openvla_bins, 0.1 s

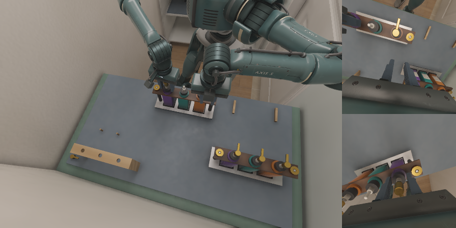R -17 -116 728, 9 40 91, -93 -30 23, 41. L 128 -47 595, 9 39 91, 97 17 -17, 27. Base. Camera 783, -9 -39 -91

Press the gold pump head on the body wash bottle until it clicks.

128 128 128 128 128 128 109 128 128 128 128 128 128 62 128 128 128
